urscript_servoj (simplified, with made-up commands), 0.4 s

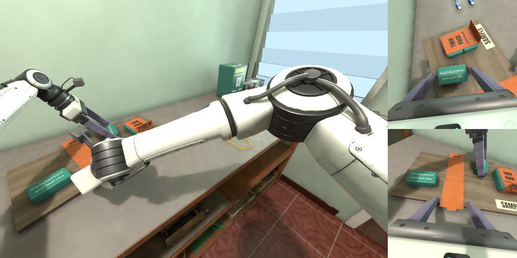R joints 107 -13 -108 87 -117 44 -110, 448 274 27, 45 55 -70, 78 -63 1, 94. L joints 81 40 -54 43 87 -88 -54, 663 360 45, 30 -40 -87, -80 -60 0, 116. Torso joints 201. Base. Camera 158 -2 388, 83 -2 -56, -2 -100 0
right: servoj([1.8639, -0.2293, -1.8804, 1.5261, -2.0424, 0.7669, -1.9243])
right: rq_move(68)
left: servoj([1.4202, 0.7016, -0.9368, 0.7455, 1.5172, -1.5328, -0.9380])
left: rq_move(24)
set_torso([0.201])
set_base([0.000, 0.000, 0.0000])

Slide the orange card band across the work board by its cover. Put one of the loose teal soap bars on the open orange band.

right: servoj([1.8604, -0.2290, -1.8808, 1.5206, -2.0336, 0.7603, -1.9342])
right: rq_move(108)
left: servoj([1.3880, 0.7097, -0.9308, 0.7642, 1.5169, -1.5081, -0.9347])
left: rq_move(76)
set_base([0.000, 0.000, 0.0002])
